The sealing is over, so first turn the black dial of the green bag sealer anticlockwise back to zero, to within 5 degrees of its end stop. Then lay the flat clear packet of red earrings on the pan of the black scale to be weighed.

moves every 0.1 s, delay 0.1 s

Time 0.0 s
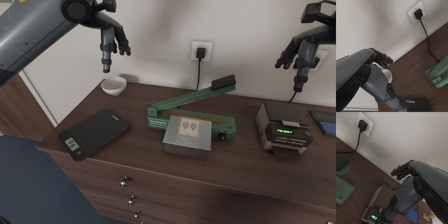C542 R576553346501600500521500598096t517487622i529606624m506607625r482607621e618552259 L460551365500600500478500402096t517513622i529394623m506393625r482393621e391554299

hold
Rt507504501i500503499m500501500
Rt537526501i501512494m500509498r500504499
Rt558556488i503527483m500525493r499513495
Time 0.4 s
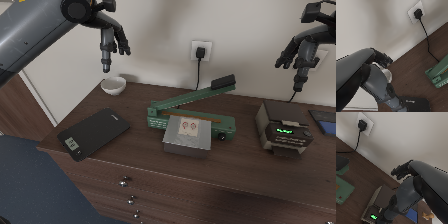C542 R576553346501600500521500598096t518488622i529606623m506607625r482607621e618552259 L460551365500600500478500402096t517513622i529394623m506393625r482393621e391554299

Rt552582468i504532476m500533487r497528485
Rt514590453i503525480m500531484r497531480
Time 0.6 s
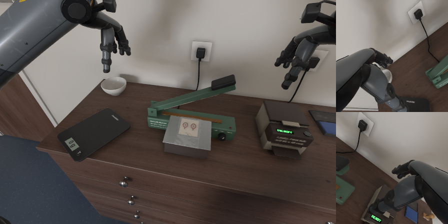C542 R576553346501600500521500598096t539499624i530612621m506612624r482609621e618552259 L460551365500600500478500402096t517513622i529394623m506393625r482393621e391554299

Rt485567461i502513488m500522484
Rt481533481i501506494m500509492r499508493
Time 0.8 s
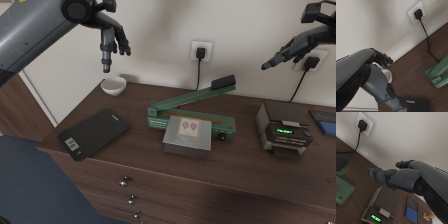C542 R576553346501600500521500598055t583566595i532635605m506640613r479633608e618552259 L460551365500600500478500402096t517513622i529394623m506393625r482393621e391554299

Rt487510496m500501499
R500500500t496496508i499495504m500469518r501488509
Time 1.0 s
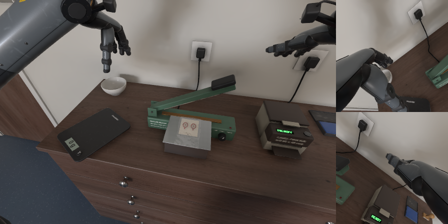C542 R576553346501600500521500598029t566599576i533638602m506650605r478642601e618552259 L460551365500600500478500402096t517513622i529394623m506393625r482393621e391554299

Rt490489514i498487511m500416512r506440520
Rt482483517i497473518m500396471r509403492
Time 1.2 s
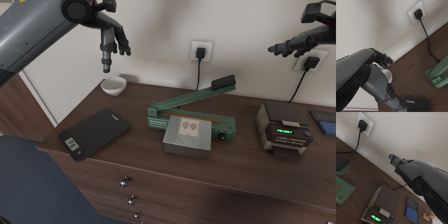C542 R576553346501600500521500598026t563599577i533639601m506643610r479639603e618552259 L460551365500600500478500402096t517513622i529394623m506393625r482393621e391554299

Rt475482512i498479514m500424443r507413452
Ri498485508m500471448r503454440
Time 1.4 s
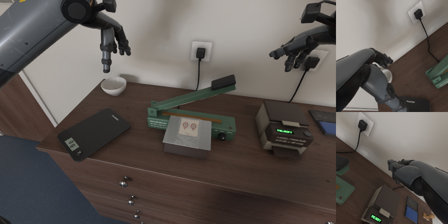C542 R576553346501600500521500598000t555590589i531626612m506569618r484584620e618552259 L460551365500600500478500402096t517513622i529394623m506393625r482393621e391554299

Rt490495500i499493503
Rt497497502m500500493
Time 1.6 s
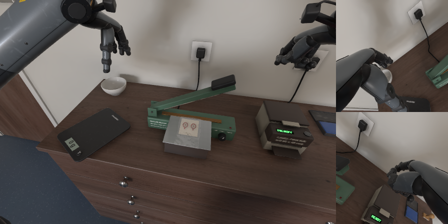C542 R576553346501600500521500598000t539580594i530614619m506540572r487537573e618552260 L460551365500600500478500402096t517513622i529394623m506393625r482393621e391554299

Rt499499501r500500496
Rt499498501e502492495
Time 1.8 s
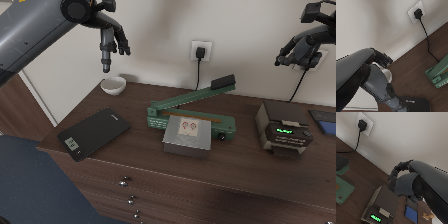C542 R576553346501600500521500598000t537579594i530611620m506540567r487538562e618552260 L460551365500600500478500402096t517513622i529394623m506393625r482393621e391554299

Rt499499499e504478488
Re505471483
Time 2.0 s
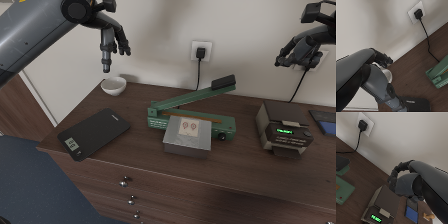C542 R576553346501600500521500598000t536578595i530610620m506540565r487537560e619550259 L460550365500600500478500402096t517513622i529394623m506393625r482393621e391554299

Re503470483
Re501472485
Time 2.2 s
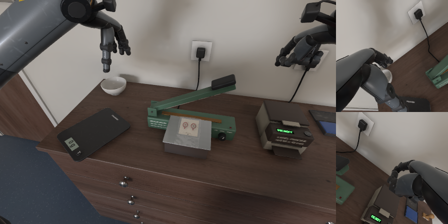C542 R576553346501600500521500598000t535577594i530610620m506540565r487537559e620544255 L460550365500600500478500402096t517513622i529394623m506393625r482393621e391554299

Re500474485
Re498475487
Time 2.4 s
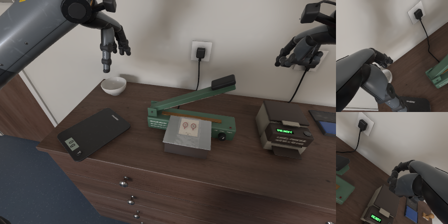C542 R576553346501600500521500598000t535577594i530610620m506540565r487537559e620538252 L460551365500600500478500402096t517513622i529394623m506393625r482393621e391554299

Re498479488
Re497479489
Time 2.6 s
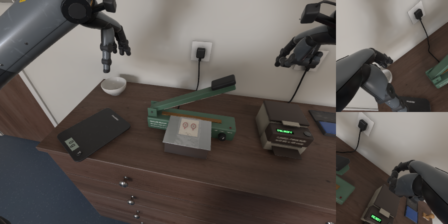C542 R576553346501600500521500598000t535577594i530610620m506540565r487537559e620532249 L460551365500600500478500402096t517513622i529394623m506393625r482393621e391554299

Re496480490
Re496482491
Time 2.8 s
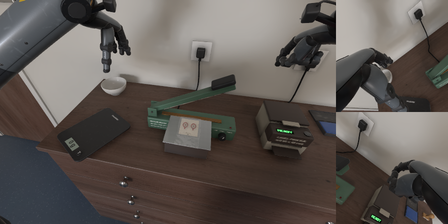C542 R576553346501600500521500598000t535577594i530610620m506540565r487537559e619528247 L460551365500600500478500402096t517513622i529394623m506393625r482393621e391554299

Re495482492
R500499500e495483492
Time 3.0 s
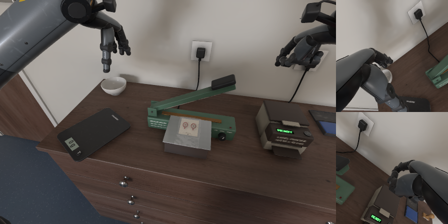C542 R576553346501600500521500598000t535577594i530610620m506540565r487537559e618524246 L460550365500600500478500402096t517513622i529394623m506393625r482393621e391554299

Re495484493
Re495485493
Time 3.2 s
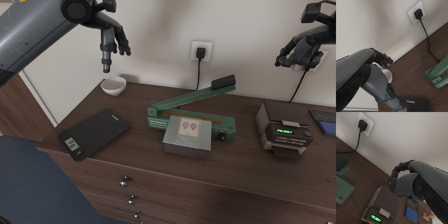C542 R576553346501600500521500598000t535577594i530610620m506540565r487537559e617520244 L460551365500600500478500402096t517513622i529394623m506393625r482393621e391554299

Re494485493
R499506497502499500500
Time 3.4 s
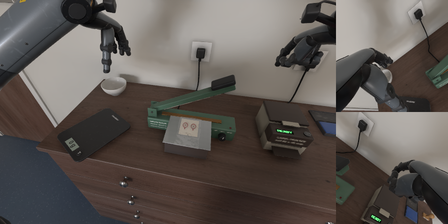C542 R576553346501600500521500598000t535577594i530610620m506540565r487537559e616517243 L460551365500600500478500402096t517513622i529394623m506393625r482393621e391554299

R496514493504496500500
R494526488506492501500
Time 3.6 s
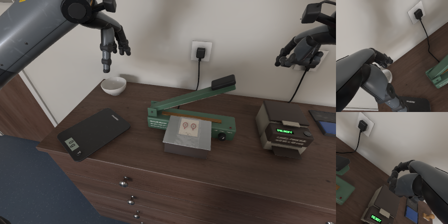C542 R576554345501600501520499598000t535577594i530610620m506540565r487537559e615515241 L460551365500600500478500402096t517513622i529394623m506393625r482393621e391554299

R492535485508489501500
R490542482510487501500
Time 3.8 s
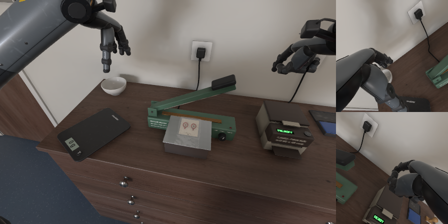C542 R575559343500600505515495599000t535577594i530610620m506540565r487537559e617518237 L460551365500600500478500402096t517513622i529394623m506393625r482393621e391554299

R489544481510486501500
R491534485508489502500
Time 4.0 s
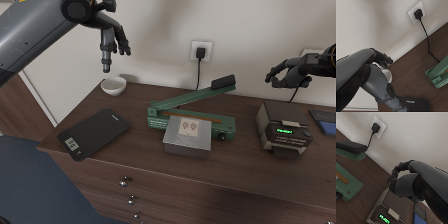C542 R572568340499599512505488599000t535577594i530610620m506540565r487537559e619522231 L460551365500600500478500402096t517513622i529394623m506393625r482393621e391554299

R494521490505493501500
R497513495503496501500e500501492 L500500500
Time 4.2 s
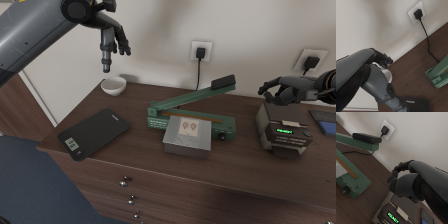C542 R570576337497598518497482598000t535577594i530610620m506540565r487537559e621526226 L460550365500600500478500402096t517513622i529394623m506393625r482393621e391554299

R498511496502497501500e499498494
R497509496502497500500e499498495
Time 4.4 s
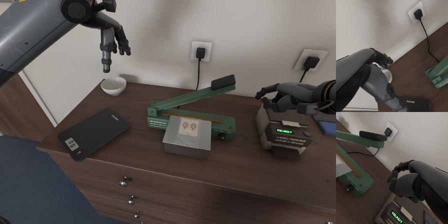C542 R569579335496598520494479598000t535577594i530610620m506540565r487537559e621527225 L460551365500600500478500402096t517513622i529394623m506393625r482393621e391554299

R497510495502496500500e498496495
R498510495503496500500e497495495
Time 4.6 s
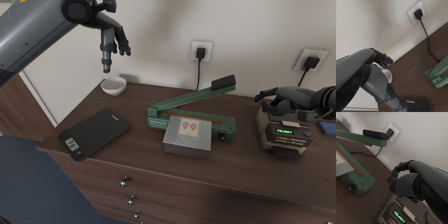C542 R569581334495597522491478597000t535577594i530610620m506540565r487537559e621526223 L460551365500600500478500402096t517513622i529394623m506393625r482393621e391554299

R498511496503497501500e499498495
R497517495503496501500e501504496
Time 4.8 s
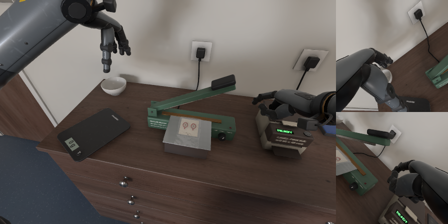C542 R568583334495597524488476596000t535577594i530610620m506540565r487537559e620525222 L460551365500600500478500402096t517513622i529394623m506393625r482393621e391554299

R495528490506492501500
R492534485508489501500
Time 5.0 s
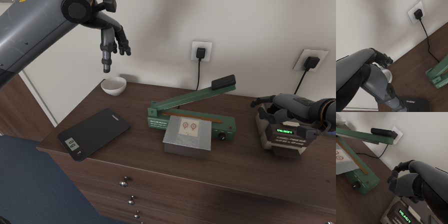C542 R567586333493596526486473595000t535577594i530610620m506540565r487537559e620526222 L460550365500600500478500402096t517513622i529394623m506393625r482393621e391554300

R492531485507490501500
R494524488505492501500
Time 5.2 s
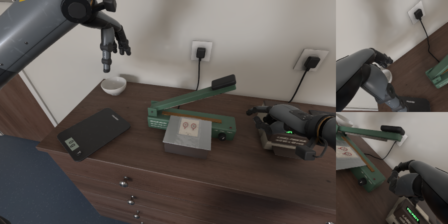C542 R565593330491594531478467592000t535577594i530610620m506540565r487537559e621529219 L460550365500600500478500402096t517513622i529394623m506393625r482393621e391554299

R495521491504493501500
R495520492504494501500
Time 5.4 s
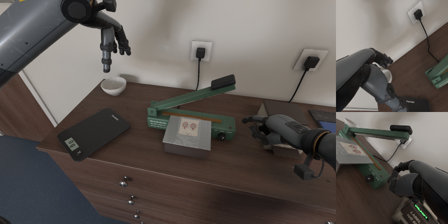C542 R564598327488593535473463589000t535577594i530610620m506540565r487537559e621531219 L460550365500600500478500402096t517513622i529394623m506393625r482393621e391554300

R495520492504494501500
R497518492503494500500
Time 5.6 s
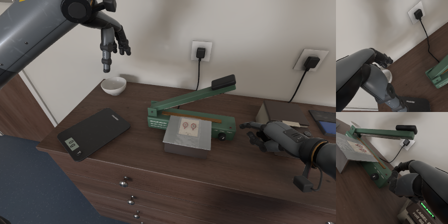C542 R563602326486592537469460587000t535577594i530610620m506540565r487537559e622531220 L460550365500600500478500402096t517513622i529394623m506393625r482393621e391554299

R499511495
hold
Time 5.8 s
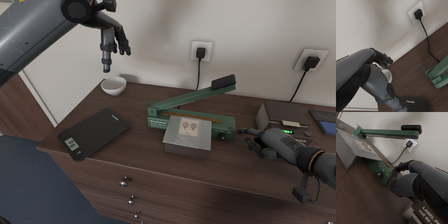C542 R562606324484591539466458584000t535577594i530610620m506540565r487537559e622532221 L460550365500600500478500402096t517513622i529394623m506393625r482393621e391554299

hold
hold
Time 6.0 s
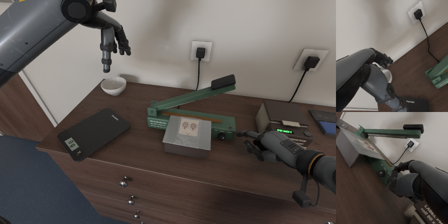C542 R562607323484591539465458584000t535577594i530610620m506540565r487537559e622532221 L460550365500600500478500402096t517513622i529394623m506393625r482393621e391554299

hold
R499500501
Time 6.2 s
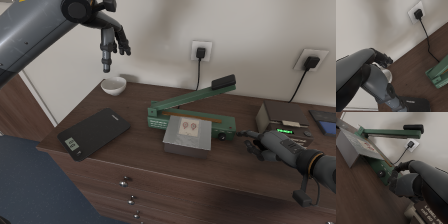C542 R562607324484591539465458584000t535577594i530610620m506540565r487537559e622532221 L460550365500600500478500402096t517513622i529394623m506393625r482393621e391554299

R495505505
R490510510
